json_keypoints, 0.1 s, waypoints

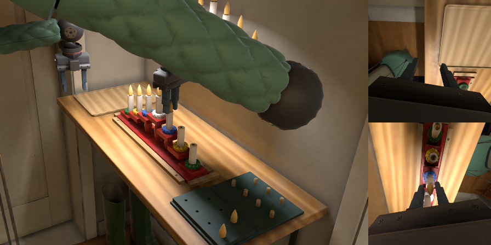R 670 -110 161, 0 0 -100, -100 -5 0, 28. L 646 311 105, 0 0 -100, 88 -48 0, 56. Base. Camera -170 -800 684, 71 53 -47, 62 -78 5
{"right": {"points": [670.6, -109.7, 280.5, 693.9, -108.7, 160.4, 646.3, -111.2, 160.6]}, "left": {"points": [645.9, 310.6, 225.0, 679.0, 292.8, 104.9, 612.5, 329.4, 105.1]}, "base": [0.0, 0.0, 0.000]}

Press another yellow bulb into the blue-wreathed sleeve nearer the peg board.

{"right": {"points": [668.5, -110.1, 283.0, 692.4, -109.6, 163.0, 644.9, -111.8, 163.0]}, "left": {"points": [645.2, 311.6, 225.7, 677.9, 292.8, 105.6, 611.4, 329.5, 105.8]}, "base": [0.0, 0.3, 0.000]}
